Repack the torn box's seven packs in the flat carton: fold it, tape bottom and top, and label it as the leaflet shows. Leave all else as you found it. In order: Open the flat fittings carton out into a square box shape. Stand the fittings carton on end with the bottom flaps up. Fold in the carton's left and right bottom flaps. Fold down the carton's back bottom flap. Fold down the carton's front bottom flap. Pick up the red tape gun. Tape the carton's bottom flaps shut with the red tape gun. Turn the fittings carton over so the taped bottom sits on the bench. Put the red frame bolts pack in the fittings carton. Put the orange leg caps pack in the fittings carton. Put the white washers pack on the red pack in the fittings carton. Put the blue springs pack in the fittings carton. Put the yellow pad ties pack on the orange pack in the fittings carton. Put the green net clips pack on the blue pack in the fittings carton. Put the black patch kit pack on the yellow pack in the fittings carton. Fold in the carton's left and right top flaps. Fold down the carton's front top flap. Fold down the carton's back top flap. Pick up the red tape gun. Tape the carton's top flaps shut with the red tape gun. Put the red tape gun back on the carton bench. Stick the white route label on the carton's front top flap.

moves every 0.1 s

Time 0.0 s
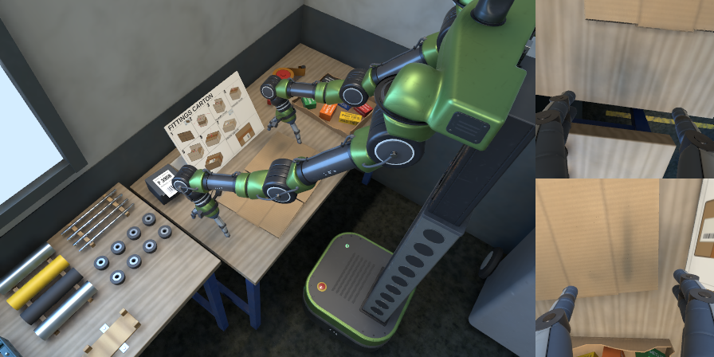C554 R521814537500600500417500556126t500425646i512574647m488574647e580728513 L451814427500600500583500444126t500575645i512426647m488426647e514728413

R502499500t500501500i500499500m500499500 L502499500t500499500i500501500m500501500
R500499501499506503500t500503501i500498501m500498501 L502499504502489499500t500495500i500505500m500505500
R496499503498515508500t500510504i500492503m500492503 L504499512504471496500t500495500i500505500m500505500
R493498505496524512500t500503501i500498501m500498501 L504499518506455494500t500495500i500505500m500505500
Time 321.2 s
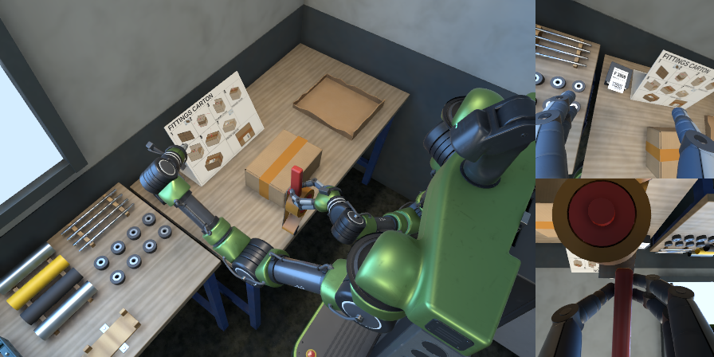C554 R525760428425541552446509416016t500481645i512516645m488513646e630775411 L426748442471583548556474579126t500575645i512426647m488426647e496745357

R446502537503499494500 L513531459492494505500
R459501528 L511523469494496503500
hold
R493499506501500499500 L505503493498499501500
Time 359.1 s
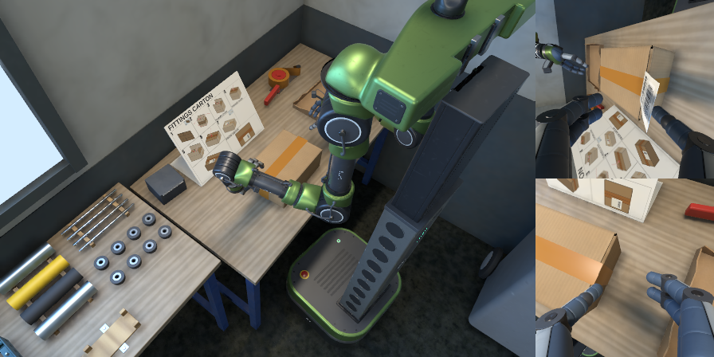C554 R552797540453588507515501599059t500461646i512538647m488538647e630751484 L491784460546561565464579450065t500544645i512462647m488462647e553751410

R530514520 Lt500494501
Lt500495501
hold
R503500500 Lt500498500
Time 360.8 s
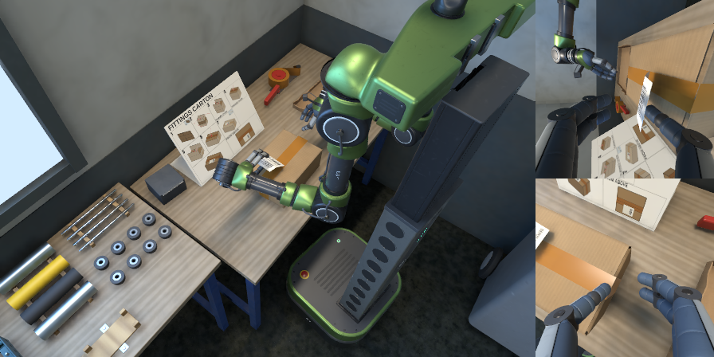C554 R540795533454589504508500600035t500473646i512525647m488526647e627751487 L498785478557530577483595476044t500536646i512475647m488475647e551751410

R468491478500493501500t500505500i500494500m500494500 L511507532511500492500i500506500m500506500
R469491479500493501500t500505500i500494500m500494500 L510507530510500493500i500506500m500506500
R471491481500494501500t500505500i500494500m500494500 L510508529509500494500i500506500m500506500
R473491482499495500500t500505500i500494500m500494500 L509508527508500495500i500506500m500506500
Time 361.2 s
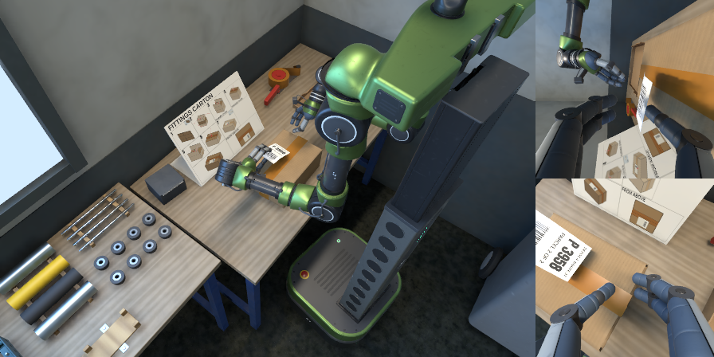C554 R530792527453588501501500600022t500479646i512518647m488519647e624751491 L501788488559516579491599487037t500536646i512482647m488482647e548751411

R475492483499495500500t500505500i500494500m500494500 L509508526506500495500i500506500m500506500
R479493485t500505500i500494500m500494500 L507506522505500496500i500506500m500506500
R484495488500496501500t500505500i500494500m500494500 L506505518i500506500m500506500
R488495491t500505500i500494500m500494500 L505504515502500499500i500506500m500506500
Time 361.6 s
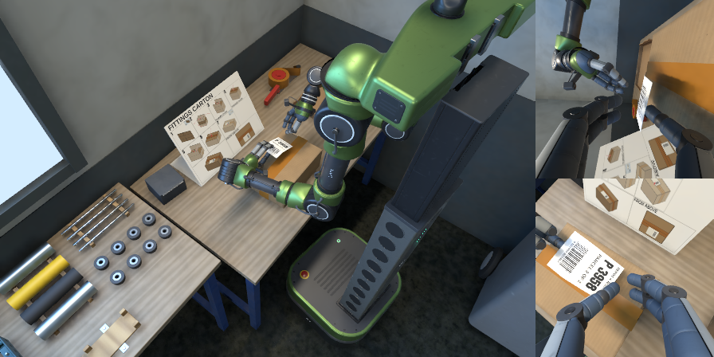C554 R523790522454589498497500600011t500485646i512512647m488513647e619751493 L503790495560508580495600493031t500536646i512488647m488488647e546751412

R491496493t500505500i500494500m500494500 L504503512i500507500m500506500
R494497495500498500500t500505500i500495500m500494500 L503502508t500498500i500502499m500502499
R497499497500499500500t500506500 L502501504t500495499i500503498m500503498
Rt500502499i500498499m500498499 Lt500492498i500504497m500504497
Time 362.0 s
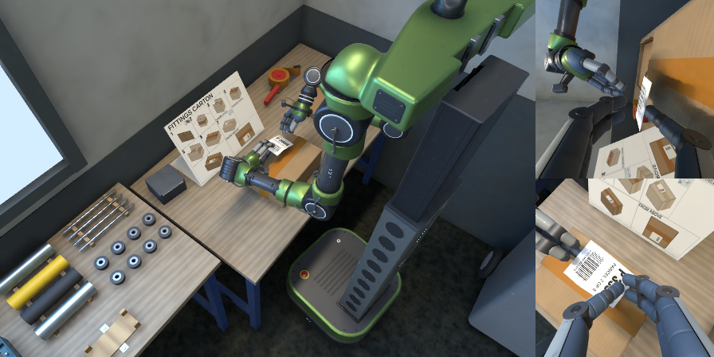C554 R520789520453588497495500600000t500491646i512505647m488506647e618751494 L504791499560507580496600494025t500535646i512494647m488493647e545751413

Rt500504498i500496498m500496498 Lt500492499m500504498
Rt500507497i500494497m500493497 Lt500493499i500505499m500505499
Rt500508496i500493497m500493497 Lt500495499i500504499m500504499
R501499500t500504498i500496498m500496498 Lt500495499i500505499m500505499
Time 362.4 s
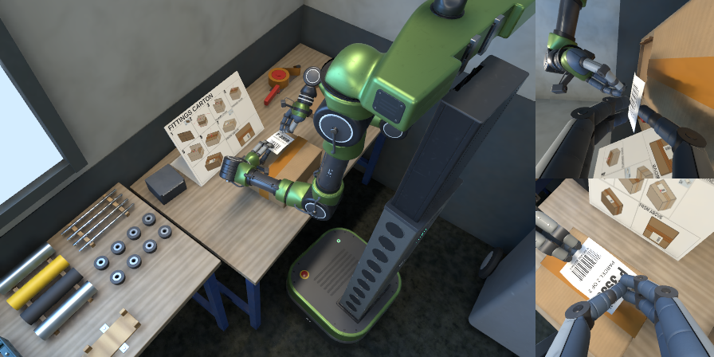C554 R520789520453588497494500600000t500494644i512503646m488503646e618751494 L504791499560507580496600494011t500526644i512498645m488498644e545751413

Rt500501500i500499500m500499500
Lt500497500i500503500m500503500
Lt500497500i500503500m500503500
Li500503500m500503500
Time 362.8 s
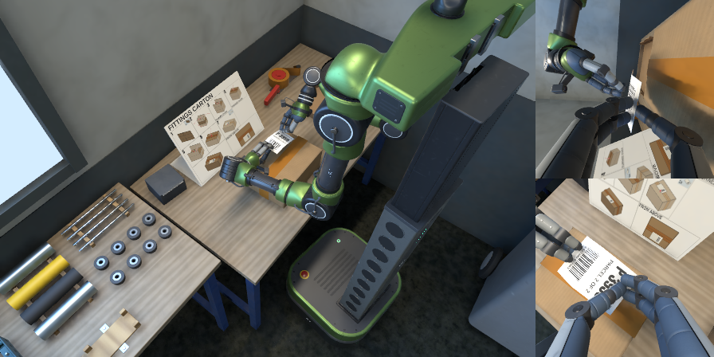C554 R520789520453588497494500600000t500494645i512503646m488503646e618751494 L504791499560507580496600494001t500521643i512503644m488503644e545751413

Lt500497500i500503500m500503500
Lm500503500
Lt500497499
Lt500496499i500502499m500502499
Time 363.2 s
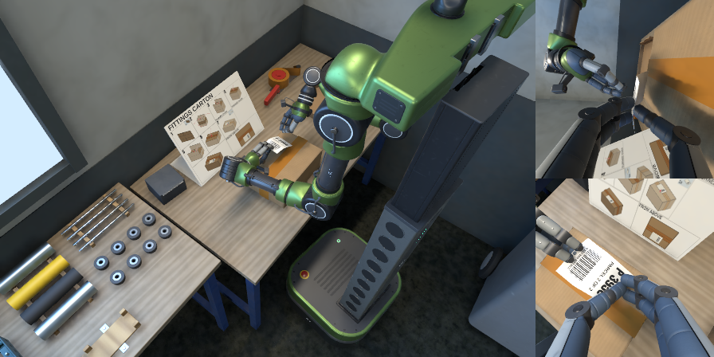C554 R520789520453588497494500600000t500494645i512503647m488503646e618751494 L504791499560507580496600494000t500520644i512505644m488505645e545751413

hold
hold
Lm500502499
hold
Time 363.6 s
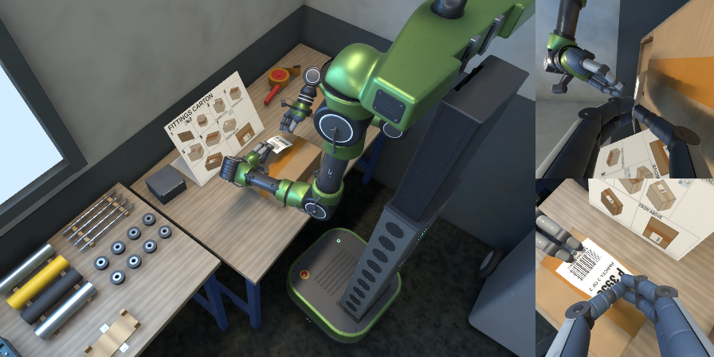C554 R520789520453588497494500600000t500494645i512503647m488503646e618751494 L504791499560507580496600494000t500519644i512505644m488504644e545751413

hold
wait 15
Lm500503499
hold
Lm500503498
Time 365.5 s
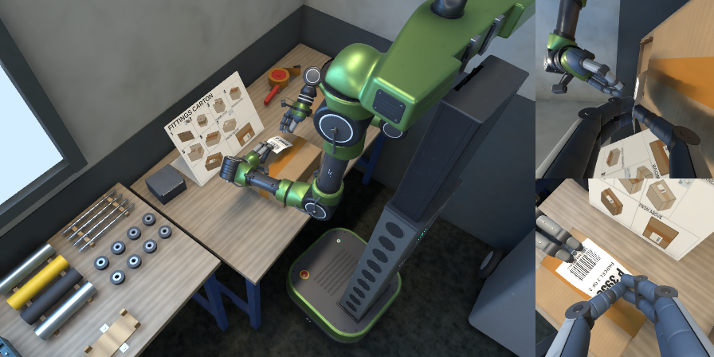C554 R520789520453588497494500600000t500494645i512503647m488503646e618751494 L504791499560507580496600494000t500519644i512505644m488505645e545751413

hold
hold
hold
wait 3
Lm500502499
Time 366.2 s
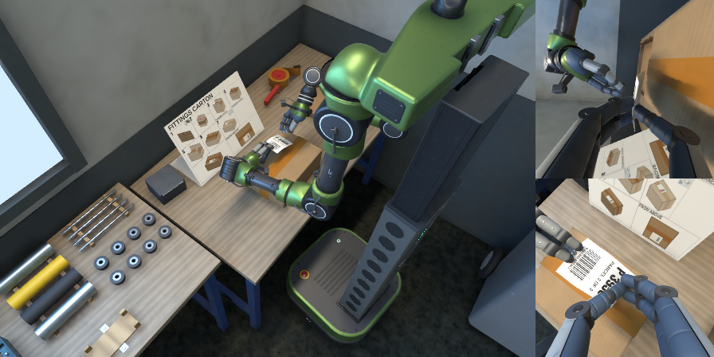C554 R520789520453588497494500600000t500494645i512503647m488503646e618751494 L504791499560507580496600494000t500519644i512505644m488505644e545751413

hold
hold
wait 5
L497503499
L494507499500499500500
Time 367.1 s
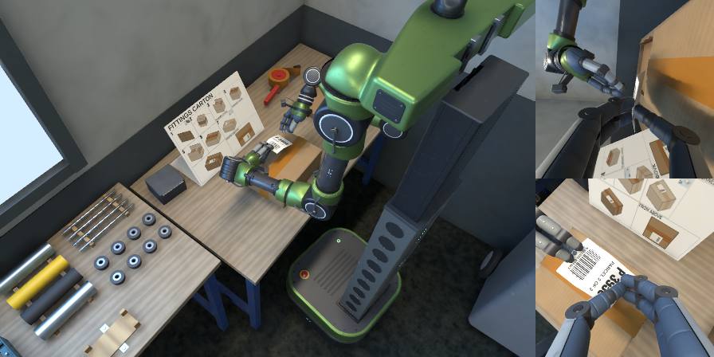C554 R520789520453588497494500600000t500494645i512503647m488503646e618751494 L503791499560507580495600494000t500519644i512505644m488505644e544751413

L493511498499499501500
L495513497496499503500
L498513497489500508500
L500513498481500514500
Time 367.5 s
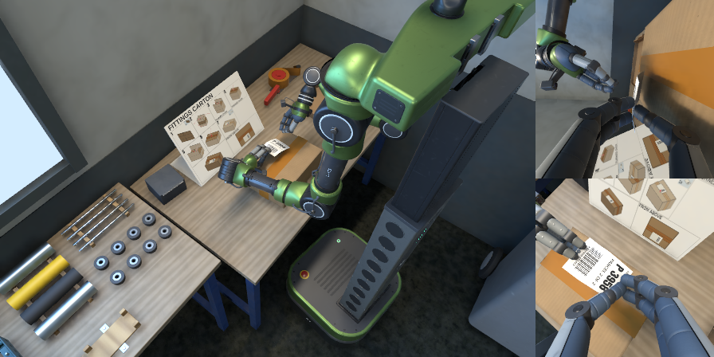C554 R520789520453588497494500600000t500494645i512503647m488503646e618751494 L502796498559515580491599488000t500519644i512505644m488505644e543751414

L502511500475500518500
L502510501473500520500
L502508502473500521500
L501507502475500520500
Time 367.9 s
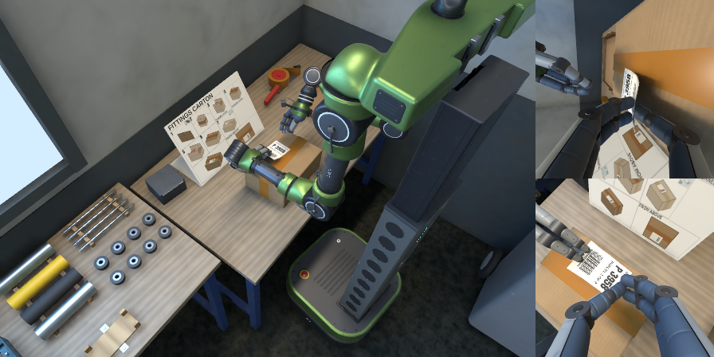C554 R520789520453588497494500600000t500494645i512503647m488503646e618751494 L502800498552548570472588461000t500519644i512505644m488505644e545751413

L501504501482500514500
hold
L500500500496500503500
hold
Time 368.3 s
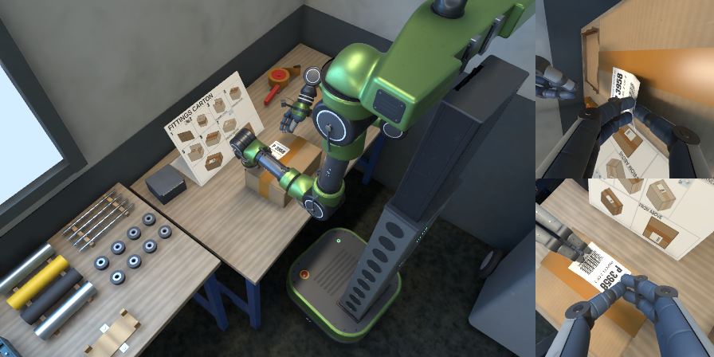C554 R520789520453588497494500600000t500494645i512503647m488503646e618751494 L502801499547561564464579451000t500519644i512505644m488505644e546751413

L500499500500500501500
Li500503499
hold
hold
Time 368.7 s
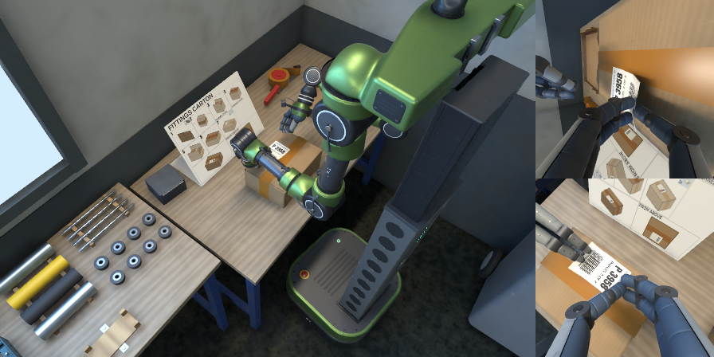C554 R520789520453588497494500600000t500494645i512503647m488503646e618751494 L502801499547561564463579451000t500519644i512505645m488505644e546751413

hold
R500502498
R495512491
R489523484500499500500
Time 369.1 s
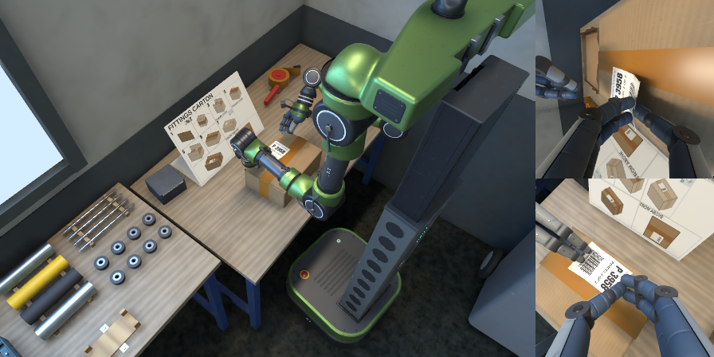C554 R519790520453588497494500600000t500494645i512503647m488503646e618751494 L502801499547562564463579451000t500519644i512505645m488505644e546751413

R486532479
R485535478 Li500503498
R489532482
R493527488
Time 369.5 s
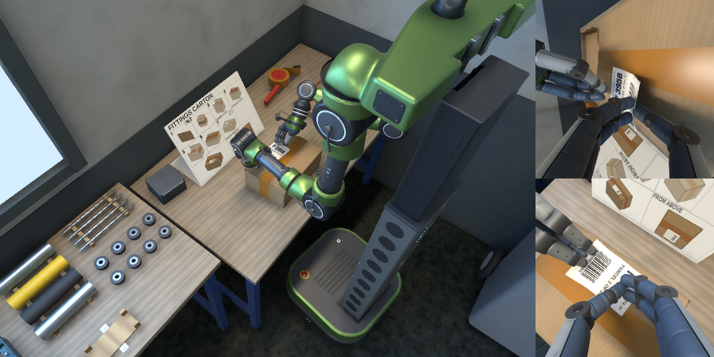C554 R515800513453588497493500600000t500494645i512503647m488503646e617751494 L502801499547561564463579451000t500519644i512505644m488505644e546751413

R497520494
R499516497
R500511499
Ri500498499
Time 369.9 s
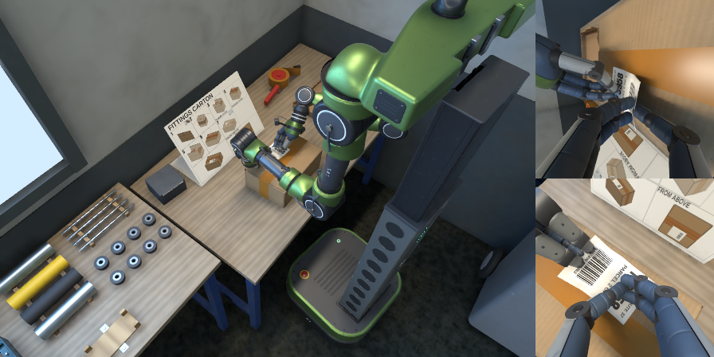C554 R514805512453588497493500600000t500494645i512503647m488502645e616750494 L502801499547561564463579451000t500519644i512505644m488505644e546751413

R501501499
R500495497 L500500499
R496492492
R491491487
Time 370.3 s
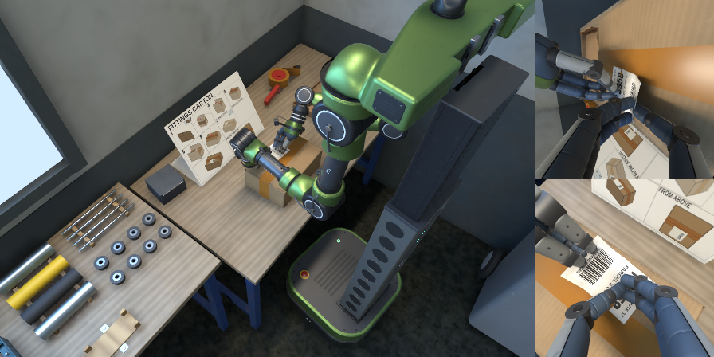C554 R513805512453588497493500600000t500494645i512503646m488503646e616751494 L502801499547561564463579451000t500519644i512505644m488505644e545751413

R488494482
R488499481 Li500502499
R491505485
R495509491
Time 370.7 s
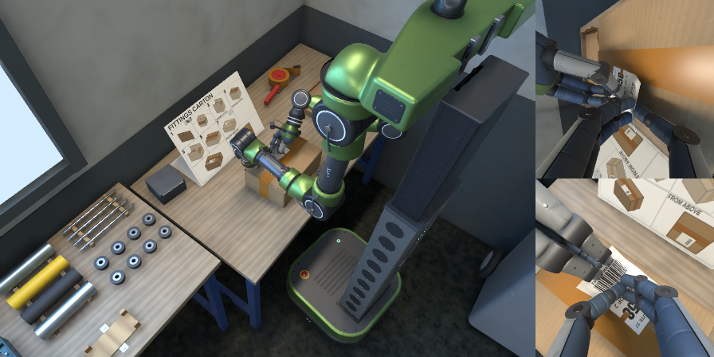C554 R509804506453588497494500600000t500494645i512503646m488503646e615750494 L502801499546561564463579451000t500519644i512505644m488505644e546751413

R499509496
R501509499 Lt500497499
hold
hold
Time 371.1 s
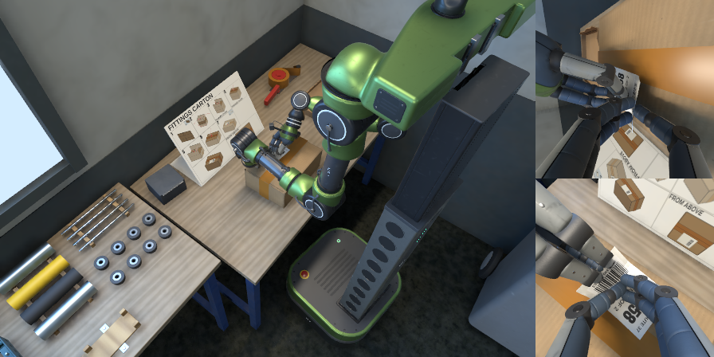C554 R509805506453588497494500600000t500494645i512503646m488502645e614750494 L502801499546561564463579451000t500519644i512505644m488505644e546751413

R502507498
hold
hold
Lt500498499i500501499m500501499
Lt500501500i500501500m500501500
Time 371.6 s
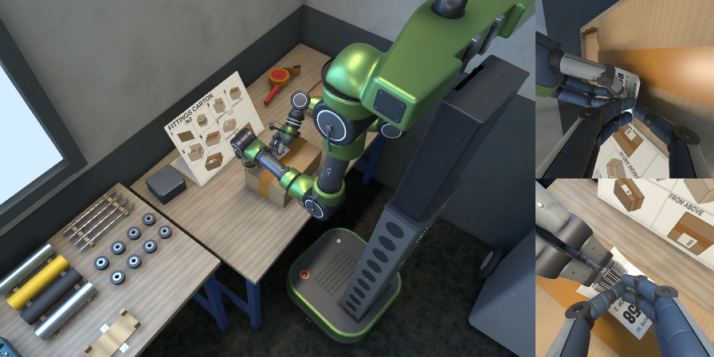C554 R509805506453588497493500600000t500494645i512503646m488502644e614750494 L502801499546561564463579451000t500520644i512505644m488504644e546751413

Lt500502500i500498500m500498500
Lt500503500i500497500m500497500
Lt500503500i500495500m500495500
Lt500507500i500488501m500488501
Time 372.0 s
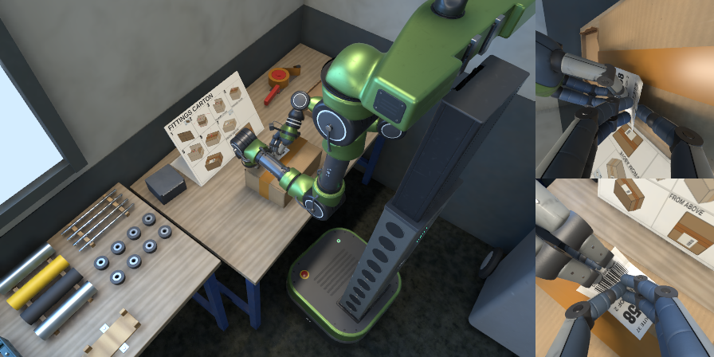C554 R509805506453588497493500600000t500494645i512503646m488502645e614750494 L502801499547561564463579451006t500524644i512502644m488501644e546751413

L501499499t500508501i500480502m500481502
Lt500508501m500483502
Lt500507501i500488501
Li500494501
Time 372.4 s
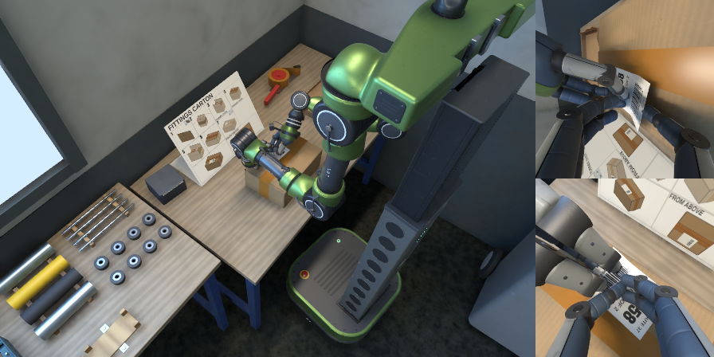C554 R509805506453588497493500600000t500494645i512503646m488502645e614750494 L502801499546562564463579451033t500533645i512483646m488483646e546751413

Lm500497501
Lm500498500
Lt500500501m500499500
hold
Lt500499501
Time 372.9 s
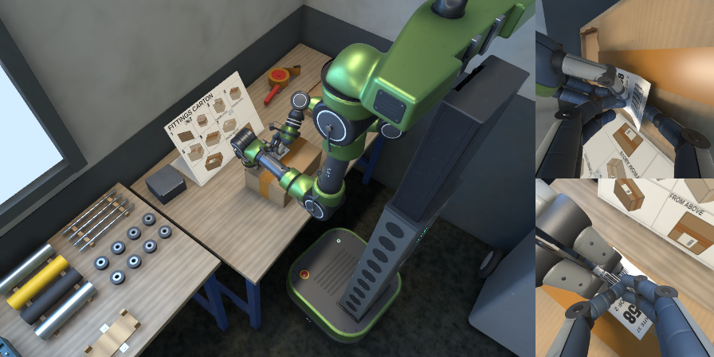C554 R509805506453588497493500600000t500494645i512503646m488502645e614750494 L502801499546562564463579451035t500534646i512481647m488481647e546751413

Lt500499500
Lt500499500
hold
Lt500499500
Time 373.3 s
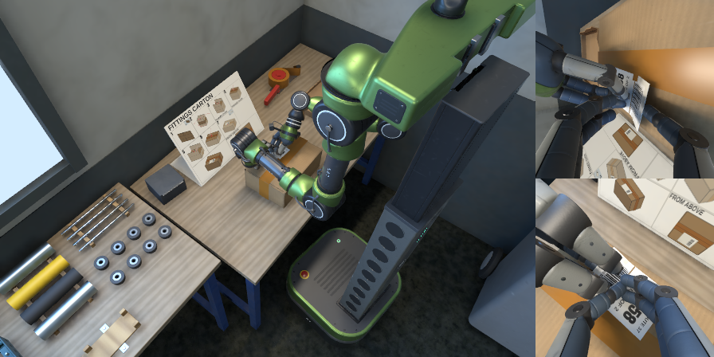C554 R509806506453588497493500600000t500494645i512503646m488502645e614750494 L502801499546562564463579451034t500533646i512481647m488481647e546751413

hold
Lt500499499
Lt500499499
hold
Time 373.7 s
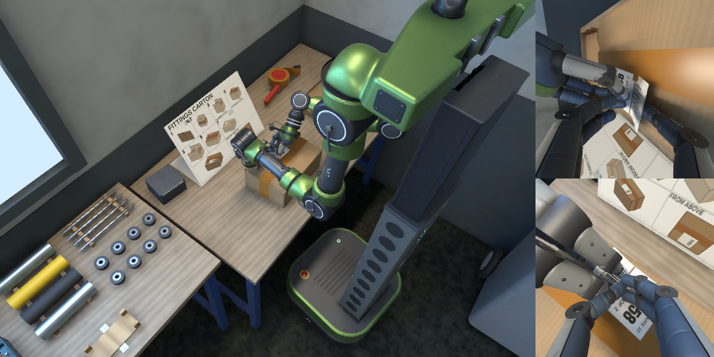C554 R509806506453588497493500600000t500494645i512503646m488502645e614750494 L502801499547561564463579451033t500531645i512481647m488481647e546751413

Lt500499500
hold
hold
hold
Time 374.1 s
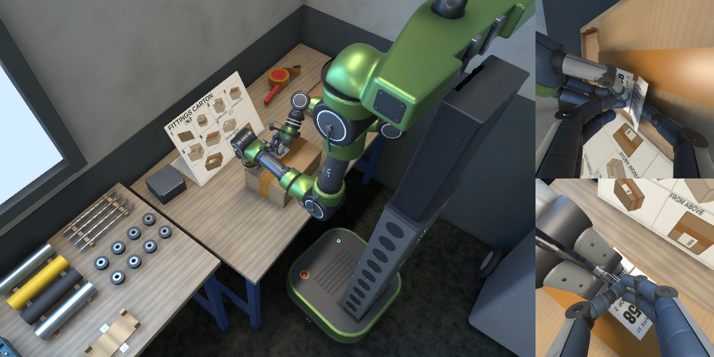C554 R509806506453588497493500600000t500494645i512503646m488502645e614750494 L502801499547561564463579451032t500531645i512481647m488481647e546751413

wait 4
Lt500501500
hold
hold
hold
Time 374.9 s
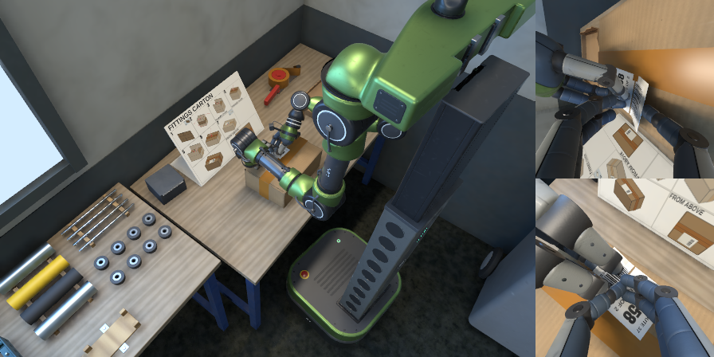C554 R509806506453588497493500600000t500494645i512503646m488502645e614750494 L502801499547561564463579451033t500531645i512481647m488481647e546751413

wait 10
Lt500499500
hold
hold
hold
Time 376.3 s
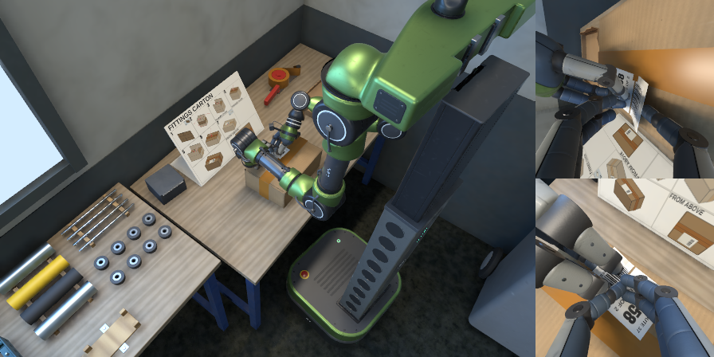C554 R509806506453588497493500600000t500494645i512503646m488502645e614750494 L502801499547561564463579451032t500531645i512481647m488481647e546751413

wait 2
L500499499
L499499498t500501500
L498499497
L497499495
L496499494
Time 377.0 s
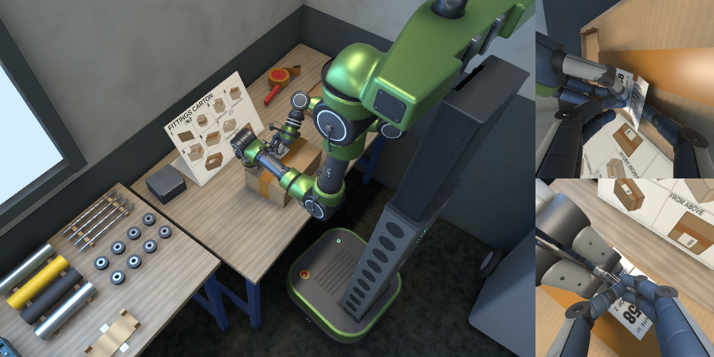C554 R509806506453588497493500600000t500494645i512503646m488502645e614750494 L502801499547561564463579451033t500532646i512481647m488481647e546751413

L496499493
L495499492
L496500493t500498500
L496500494t500496500
